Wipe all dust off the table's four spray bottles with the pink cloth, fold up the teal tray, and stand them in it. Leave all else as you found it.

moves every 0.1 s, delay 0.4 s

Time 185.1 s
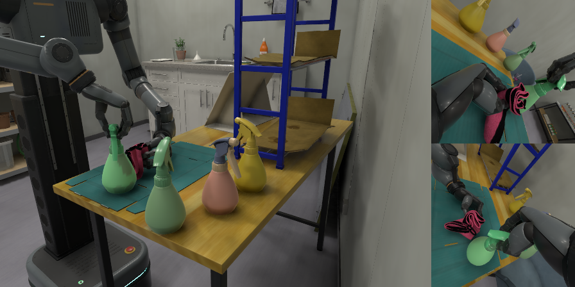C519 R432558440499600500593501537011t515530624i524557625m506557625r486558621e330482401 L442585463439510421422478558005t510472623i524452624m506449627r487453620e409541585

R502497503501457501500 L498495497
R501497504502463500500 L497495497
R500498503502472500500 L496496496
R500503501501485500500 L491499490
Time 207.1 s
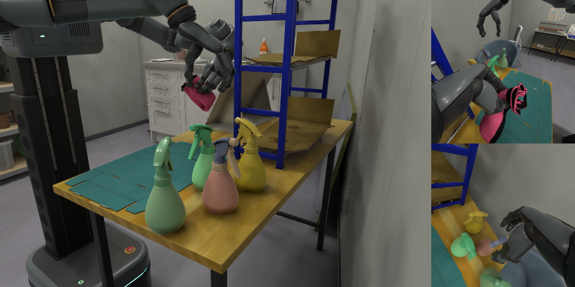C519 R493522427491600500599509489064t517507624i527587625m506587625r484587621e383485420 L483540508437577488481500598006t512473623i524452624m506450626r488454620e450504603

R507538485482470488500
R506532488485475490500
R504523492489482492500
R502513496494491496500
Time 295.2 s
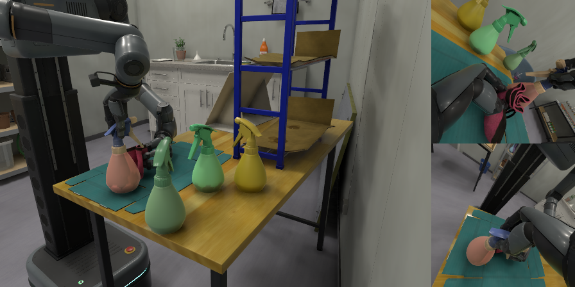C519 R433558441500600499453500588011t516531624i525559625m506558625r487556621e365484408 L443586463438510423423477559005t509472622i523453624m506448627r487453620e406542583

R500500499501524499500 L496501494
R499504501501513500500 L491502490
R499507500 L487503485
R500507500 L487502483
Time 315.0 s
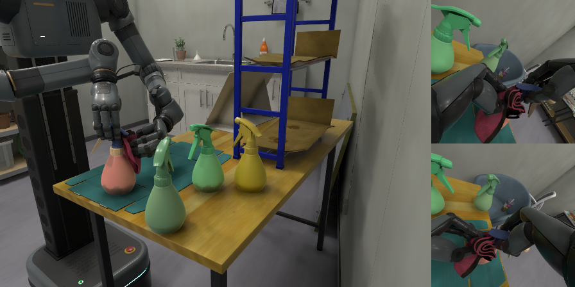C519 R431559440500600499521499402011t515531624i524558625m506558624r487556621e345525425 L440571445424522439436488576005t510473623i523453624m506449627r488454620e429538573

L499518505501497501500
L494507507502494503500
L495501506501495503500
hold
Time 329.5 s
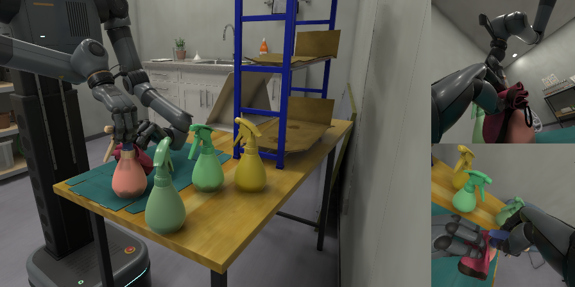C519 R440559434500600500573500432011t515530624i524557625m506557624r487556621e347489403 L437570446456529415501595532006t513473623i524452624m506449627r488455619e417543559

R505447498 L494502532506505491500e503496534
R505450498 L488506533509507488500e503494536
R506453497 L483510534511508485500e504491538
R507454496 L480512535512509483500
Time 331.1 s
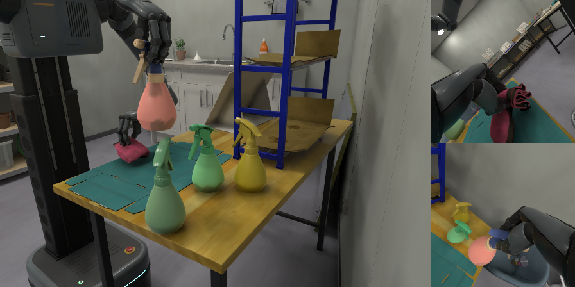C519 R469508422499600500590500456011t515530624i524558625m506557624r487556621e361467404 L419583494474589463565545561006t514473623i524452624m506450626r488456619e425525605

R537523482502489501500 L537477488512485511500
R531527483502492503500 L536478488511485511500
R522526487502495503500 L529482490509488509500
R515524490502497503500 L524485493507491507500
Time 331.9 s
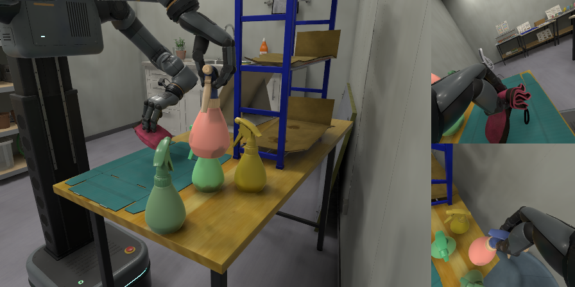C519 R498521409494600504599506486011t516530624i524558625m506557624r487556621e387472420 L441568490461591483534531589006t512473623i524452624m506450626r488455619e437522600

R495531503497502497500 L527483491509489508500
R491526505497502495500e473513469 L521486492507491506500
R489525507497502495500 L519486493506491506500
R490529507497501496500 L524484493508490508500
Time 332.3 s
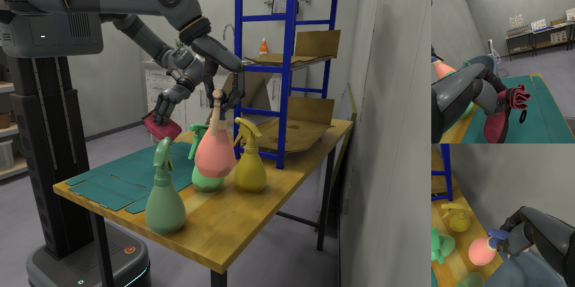C519 R502535407491599506599509488011t516530624i524558625m506557624r487556621e396479433 L453560486451586486513523596006t512473623i524452624m506450626r488455619e445519595

R493532507498501497500 L530482492509488509500
R497527504 L528484493508489508500
R499520501500500499500 L521488494506492506500
R499513500 L510493497503495503500
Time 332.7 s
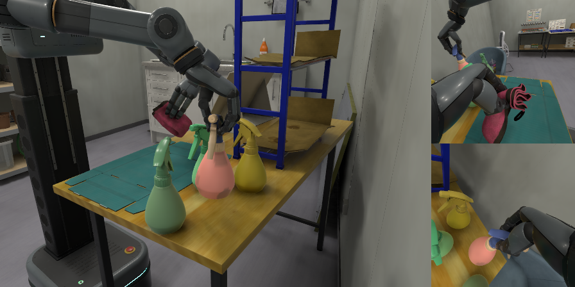C519 R498547408498600501599503485011t516530624i524558625m506557624r487556621e387485423 L463553483444582488497512599006t511473623i524452624m506449626r488455619e450517590

R499508501
R499504500
R500504500
hold
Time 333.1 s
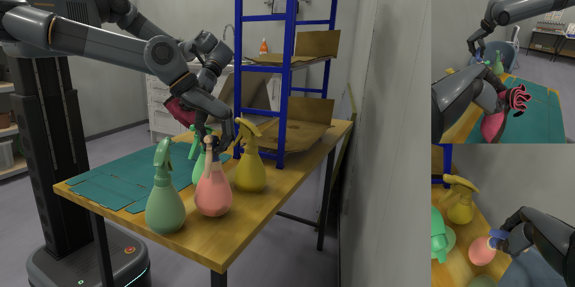C519 R497558410500600500599500484011t516530624i524558625m506557624r487556621e386490424 L473547480437577489483501599006t511473623i524453624m506449626r488455619e454514586

hold
hold
R500500500
hold
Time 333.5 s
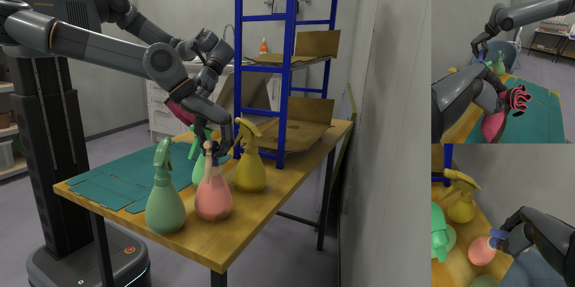C519 R497559410500600500599500484011t516530624i524558625m506557624r487556621e386491425 L473547480437577488482501598006t511473623i524453624m506449626r488455619e454514586

hold
hold
R500501500
Rt504530489i499483493m500491496r500496498
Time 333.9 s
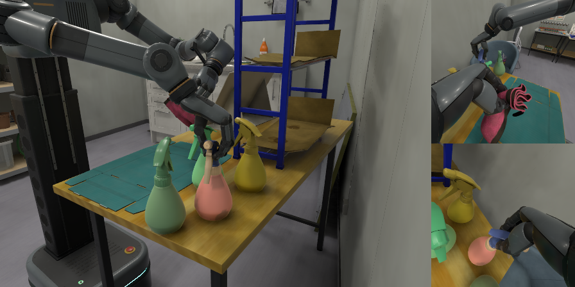C519 R497559410500600500599500484011t516530624i524558625m506557624r487556621e386490424 L473547480437577488482501598006t511473623i524453624m506449626r488455619e454514586

Rt501511497i500494498m500497499r500499500
Rt500499500i500501500m500501500r500501500
Rt500499500i500501500m500501500r500501500
Rt500499500i500502500m500502500r500502500
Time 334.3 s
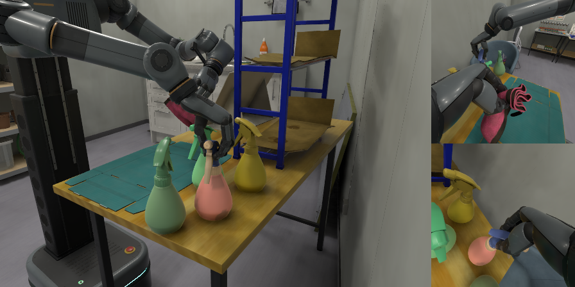C519 R497559410500600500599500484011t516530624i524558625m506557624r487556621e386490425 L473547480437577488482501598006t511473623i524453624m506449626r488455619e454514586

Rt500499500i500502500m500502500r500503500
Rt501496500i501507500m500506500r499507500
Rt501492499i501512499m500511500r499511499
Rt501490499i501513499m500514500r499515499
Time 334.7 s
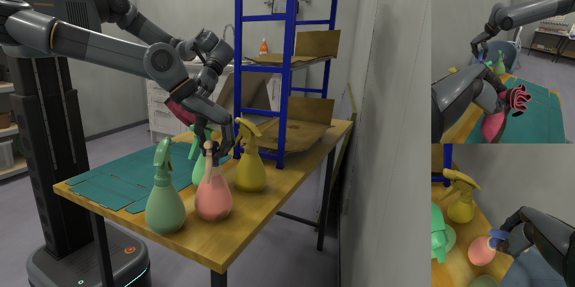C519 R497559410500600500599500484015t515528624i525560625m506559625r487557622e386490425 L473547480437577488482501598006t511473623i524453624m506449626r488455619e454514586

Rt501494499r499510500
Rr499506500
hold
R500499500
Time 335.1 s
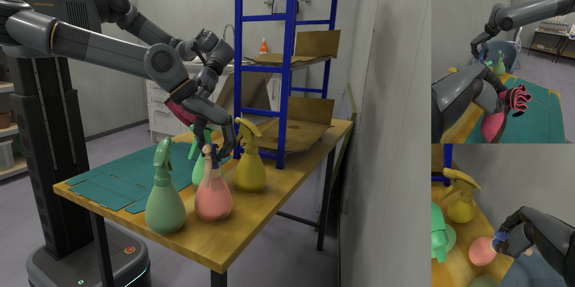C519 R497559410500600500599500484029t516522624i525569625m506567625r486566621e386491425 L473547480437577488482501598006t511473623i524453624m506449626r488455619e454514586

R500497500
R499493501t500501500
R499484501
R500476500
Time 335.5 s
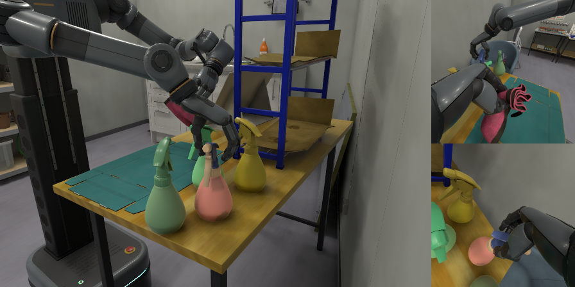C519 R497559410500600500599500484040t517518623i526575624m506575625r485574621e386491425 L473547480437577488482501598006t511473623i523453624m506449626r488455619e454514586

R500471500
R500473500
R500482500
hold
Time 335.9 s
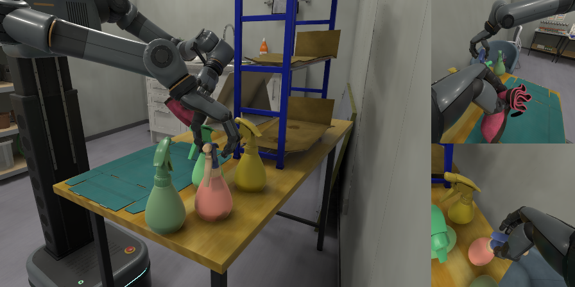C519 R497556410500600500599500484040t517519623i526575624m506575625r485575621e385489423 L473547480437577488482501598006t511473623i524453624m506449626r488455619e454514586

hold
R500500500
hold
Rt500498500i500502500m500502500r500503500
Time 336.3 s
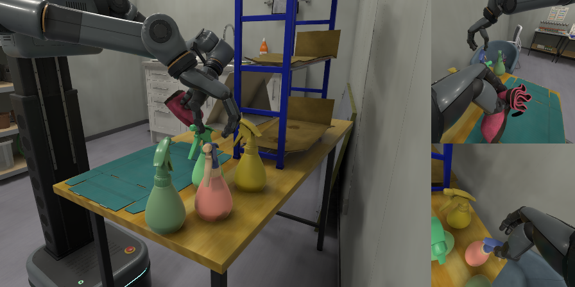C519 R497545410500600500599500484040t517519623i526575624m506575625r485575621e384485420 L473547480437577488482501598006t511473623i524453624m506449626r488455619e454514586

R493496495501500501500t500492500i501507500m500508500r499508500
R485490489502500503500t500488500i501512500m500512500r499512500
R473484480504500503500e477489480
R462480475505499502500e466486473
R455485476503498498500 L499499499501500500500
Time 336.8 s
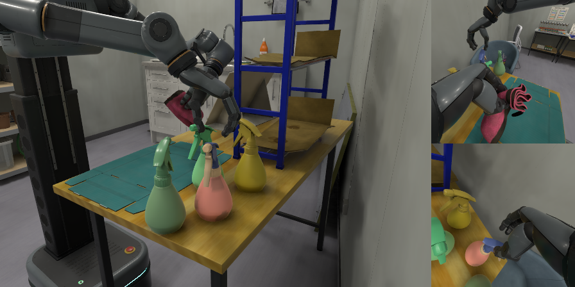C519 R496545409499600500599501484044t517517623i526577624m506578625r485578621e383484419 L473547480437577488482501598006t511473623i524453624m506449626r488455619e454514586

R454495482501497494500
R460504490498498496500
R469507497495500501500
R483506501
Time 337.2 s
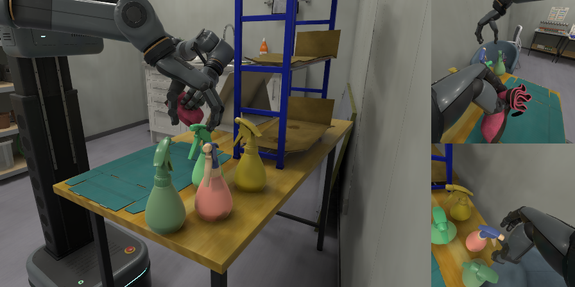C519 R484538401497600505599504485063t517507623i527587624m506587625r484587621e374481412 L473547480437577488482501598006t511473623i524453624m506449626r488455619e454514586

hold
R500501500500500501500
hold
hold
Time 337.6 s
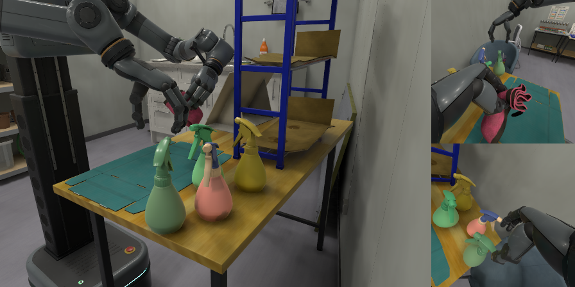C519 R469539397501600500599499487064t517507623i527587624m506587625r484587621e356480403 L473547480437577489482500598006t511473623i524453624m506449626r488455619e454514586

R501510501500501500500t500507500i500495500m500496500r500495500
R503521502500502500500i499494500m500495500
R503529503t500507500m500495500r500495500
R502530502t500505500i499495500m500495500r500495500
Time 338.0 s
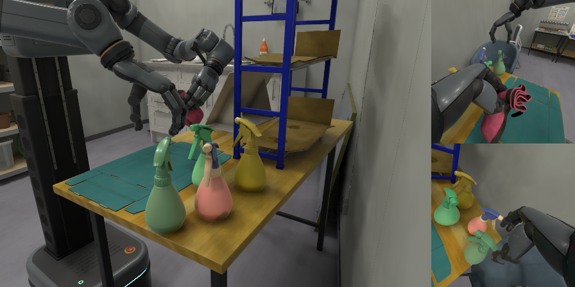C519 R469540397500600500599500487064t517507623i527587624m506587625r484587621e355480403 L473547480437577488482500598006t511473623i524453624m506449626r488455619e454514586

R501527501t500504500i500495500m500495500r500495500e504511504
R500523500i500495500m500495500r500495500e504508503
R500517501t500503500i500495500m500495500r500495500
R499512500t500503500i500495500m500495500r500495500
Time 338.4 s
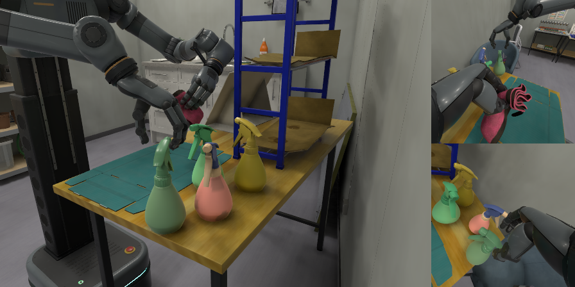C519 R470551398500600500599500485050t517514623i527581625m506582625r484581621e357486405 L473547480437577488482500598006t511473623i523453624m506449626r488455619e454514586

Rt500503500i500496500m500495500r500495500
Rt500503500i500496500m500495500r500495500
R500500500t500503500i500496500m500495500r500495500
Rt500503500i500496500m500495500r500495500
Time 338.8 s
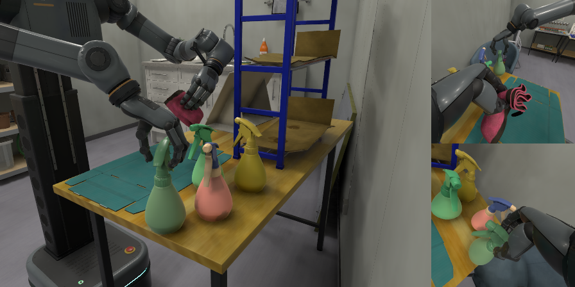C519 R470558398500600500599500485041t517518623i526575625m506576625r485576621e358488406 L473547480437577488482500598006t511473623i524453624m506449626r488455619e454514586

Rt500503500i500496500m500495500r500495500
Rt500504500i500496500m500495500r500495500
Ri500496500m500495500r500495500
Rt500504500i500496500m500495500r500495500
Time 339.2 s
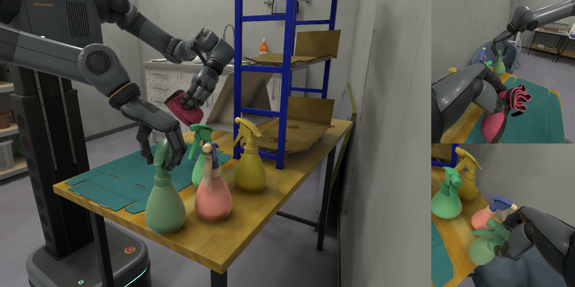C519 R470559398500600500599500485032t517521623i526570624m506570625r485569621e358489406 L473547480437577488482500598006t511473623i524453624m506449626r488455619e455514586

Rt500504500i500496500m500495500r500495500
Rt500504500i500496500m500495500r500495500
Rt500504500i500495500m500495500r500495500
Rt500504500i500495500m500494500r500495500
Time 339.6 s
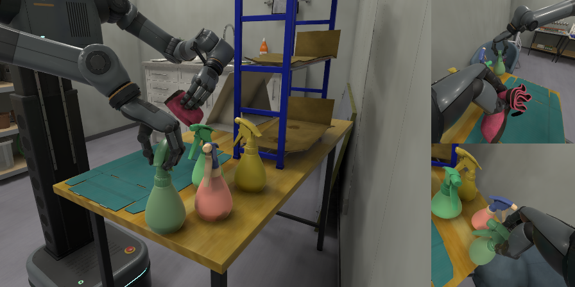C519 R470559398500600500599500485022t517525623i525565625m506563625r486562621e358489406 L473547480437577488482500598006t511473623i523453624m506449626r488455619e455514586

Rt500499500i500495500m500500499r500495500
Rt500507499i500497499m500498499r500499499
Rt501521493i499491496m500495497r500497499
Rt503534487i499485493m500490496r500496498
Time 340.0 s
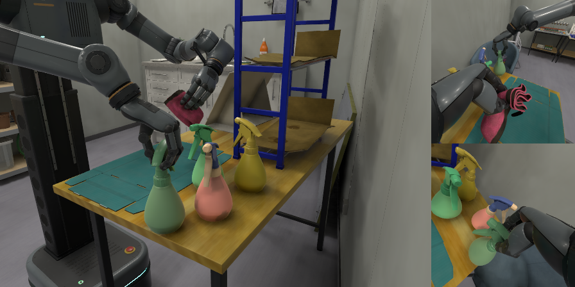C519 R470559398500600500599500485015t517528624i525560625m506558625r486557621e358489406 L473547480437577488482500598006t511473623i524453624m506449626r488455619e455514586

Rt504535485i499482492m500489495
Rt504535485i498481492m500488495r500494498
R500498501
R500489500
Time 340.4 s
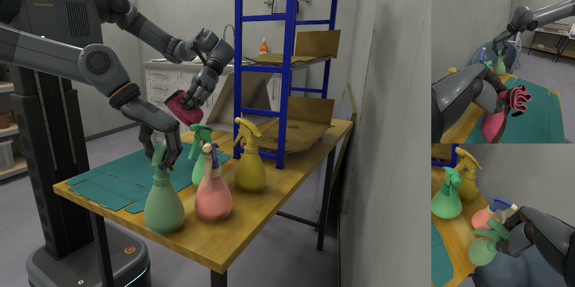C519 R470559398500600500599500485011t517530623i525558624m506557625r487556621e358489406 L473547480437577488482500598006t511473623i524453624m506449626r488455619e455514586

R499478500500501500500m500488494
R495470504500507501500
R489467510501514502500
R480465518503525504500
R472468523505534505500e486487494
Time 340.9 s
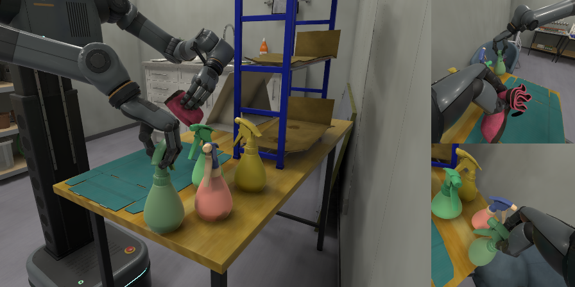C519 R470556398500600500599500485011t517530623i525558624m506557625r487556621e357487405 L473547480437577488482500598006t511473623i523453624m506449626r488455619e455514586

R470470525505538505500e491488496
R470473525505537506500e497490498
R471476526505537506500e504493500
R474480527504537506500e509495501
